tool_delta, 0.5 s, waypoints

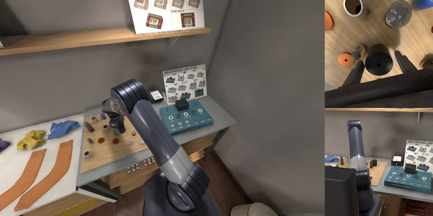R -299 665 455, 0 100 0, 8 0 100, 74. Base. Camera 1567, 0 72 70, 100 0 0

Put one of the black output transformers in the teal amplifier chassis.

R500500506500500499470 B500500500
